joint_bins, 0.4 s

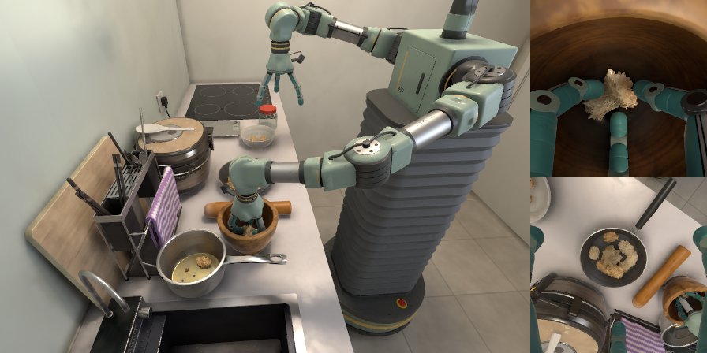R joints 104 24 -89 91 -117 118 118, 514 -91 328, 0 0 -100, 0 100 0, 142, tips 0 -82 147, 71 41 147, -71 41 147. L joints 74 27 -85 48 -118 89 -111, 635 257 54, 0 -14 -99, -24 -96 13, 34, tips 0 25 146, 21 -12 146, -22 -12 146. Torso joints 483. Camera 622 831 689, -5 -79 -61, -100 7 0

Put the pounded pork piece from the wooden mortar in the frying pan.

128 128 128 128 128 128 128 255 128 128 128 128 128 128 128 128 128 125 126 128 123 129 125 126 61 128 128 128 128 128 128 128 128 128 128
